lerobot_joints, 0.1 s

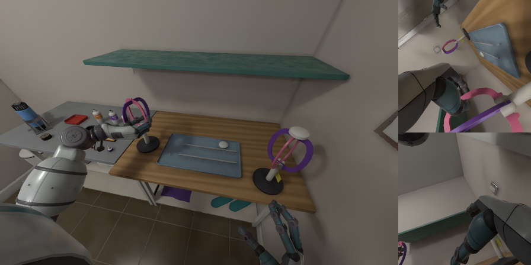R joints -10 20 -11 128 -2 38 54, 403 -78 125, 61 79 8, 39 -39 83, 119, tips 21 -14 152, 30 130 154, 6 130 154. L joints 9 33 40 120 109 -55 -145, 585 490 220, 100 2 0, -2 100 3, 17, tips 21 -40 153, 34 -77 154, 9 -77 155. Torso joints 435. Base. Head 24 41. Camera 214 34 597, 69 31 -66, 41 -91 0
{"right_j1.pos": -10.1, "right_j2.pos": 20.1, "right_j3.pos": -11.3, "right_j4.pos": 128.3, "right_j5.pos": -1.6, "right_j6.pos": 38.1, "right_j7.pos": 54.0, "right_grip.pos": 100, "right_thumb_x.pos": 21.3, "right_thumb_y.pos": -13.5, "right_thumb_z.pos": 151.9, "right_index_x.pos": 29.9, "right_index_y.pos": 129.6, "right_index_z.pos": 153.6, "right_middle_x.pos": 5.7, "right_middle_y.pos": 130.1, "right_middle_z.pos": 154.5, "left_j1.pos": 9.1, "left_j2.pos": 32.9, "left_j3.pos": 39.7, "left_j4.pos": 120.3, "left_j5.pos": 108.8, "left_j6.pos": -55.1, "left_j7.pos": -144.9, "left_grip.pos": 14, "left_thumb_x.pos": 21.5, "left_thumb_y.pos": -39.9, "left_thumb_z.pos": 152.8, "left_index_x.pos": 33.6, "left_index_y.pos": -77.5, "left_index_z.pos": 154.4, "left_middle_x.pos": 8.8, "left_middle_y.pos": -76.6, "left_middle_z.pos": 154.8, "t1.pos": 435.2, "forward.pos": 0.0, "left.pos": 0.0, "turn_left.pos": 0.0, "pan.pos": 24.1, "tilt.pos": 41.2}

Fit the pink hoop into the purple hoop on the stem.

{"right_j1.pos": -10.1, "right_j2.pos": 20.1, "right_j3.pos": -11.3, "right_j4.pos": 128.3, "right_j5.pos": -1.6, "right_j6.pos": 38.2, "right_j7.pos": 53.9, "right_grip.pos": 100, "right_thumb_x.pos": 21.3, "right_thumb_y.pos": -13.4, "right_thumb_z.pos": 152.0, "right_index_x.pos": 30.0, "right_index_y.pos": 129.5, "right_index_z.pos": 153.6, "right_middle_x.pos": 5.7, "right_middle_y.pos": 130.0, "right_middle_z.pos": 154.5, "left_j1.pos": 6.5, "left_j2.pos": 31.0, "left_j3.pos": 41.4, "left_j4.pos": 123.6, "left_j5.pos": 107.2, "left_j6.pos": -53.7, "left_j7.pos": -143.5, "left_grip.pos": 27, "left_thumb_x.pos": 21.5, "left_thumb_y.pos": -29.9, "left_thumb_z.pos": 152.8, "left_index_x.pos": 33.6, "left_index_y.pos": -86.5, "left_index_z.pos": 154.4, "left_middle_x.pos": 8.8, "left_middle_y.pos": -86.6, "left_middle_z.pos": 153.8, "t1.pos": 435.3, "forward.pos": 0.0, "left.pos": 0.1, "turn_left.pos": 0.0, "pan.pos": 24.0, "tilt.pos": 41.2}
